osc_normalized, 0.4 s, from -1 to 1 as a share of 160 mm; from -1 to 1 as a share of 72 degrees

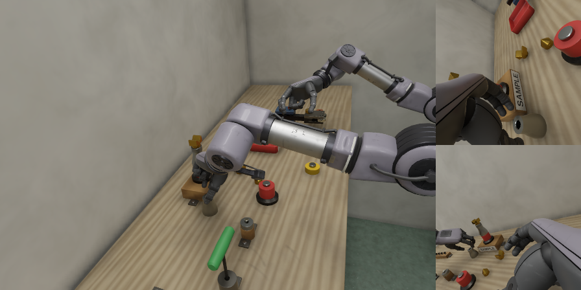R 660 -82 150, -15 87 -47, 98 17 0, 66, tips 15 7 124, 24 87 126, 5 87 125, -11 40 66, -27 38 59. L 775 285 67, 38 22 -90, -50 87 0, 43, tips 15 -17 124, 23 -76 126, 5 -76 125, -11 -40 66, -27 -37 60. Base. Camera 415 735 522, 49 -72 -49, -86 -50 -13

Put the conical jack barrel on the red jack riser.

[0.000, 0.000, 0.000, 0.000, 0.000, 0.000, -0.36, 0.000, 0.000, 0.000, 0.000, 0.000, 0.000, 0.000, 0.000, 0.000, 0.000, 0.000, 0.000, 0.000, 0.000, 0.000, -0.006, -0.003, -0.130, 0.000, 0.000, 0.000, 0.40, 0.000, -0.030, 0.000, -0.004, 0.050, 0.000, 0.000, 0.039, 0.000, 0.000, 0.000, 0.000, 0.000, 0.000, 0.000, 0.000, 0.000, 0.000]
